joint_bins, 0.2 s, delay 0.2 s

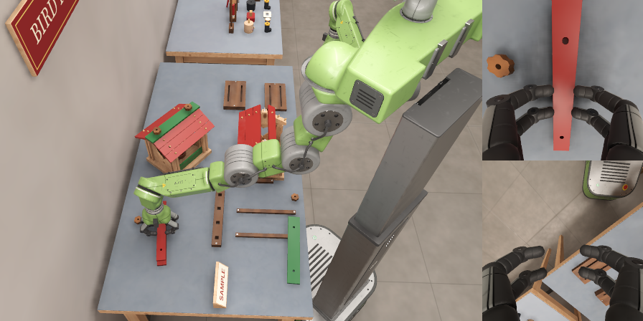R joints 30 -2 55 57 126 141 0, 471 -422 200, 0 0 -100, -10 99 0, 48, tips 18 -32 131, 18 32 131, -18 32 131, -18 -32 130. L joints 47 13 39 20 25 -86 32, 406 542 10, 0 0 -100, -59 -81 0, 26, tips 18 22 130, 18 -20 130, -18 -20 130, -18 21 130. Torso joints 841. Base. Camera -270 803 1254, 45 -43 -78, -68 -73 1

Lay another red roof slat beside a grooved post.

128 128 128 128 128 128 128 97 128 128 128 128 128 128 128 128 128 128 128 128 128 113 153 133 135 109 135 21 128 128 128 128 128 128 128 129 128 128 128 128 128 128 128 128
